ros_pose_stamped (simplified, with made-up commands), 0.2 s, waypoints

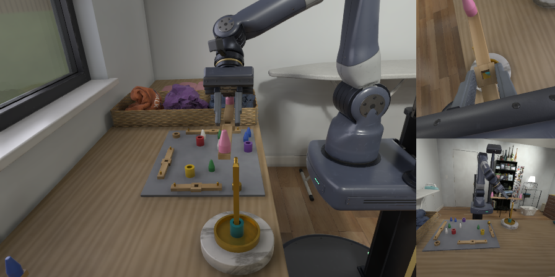R 425 200 285, 4 70 -71, 100 -5 1, 31. Camera 422 775 524, 8 -89 -44, -100 -6 -5
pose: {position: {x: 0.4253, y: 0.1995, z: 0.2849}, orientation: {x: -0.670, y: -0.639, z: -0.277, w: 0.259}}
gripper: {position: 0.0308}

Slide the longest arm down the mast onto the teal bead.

pose: {position: {x: 0.3987, y: 0.2454, z: 0.2921}, orientation: {x: -0.673, y: -0.633, z: -0.280, w: 0.260}}
gripper: {position: 0.0200}
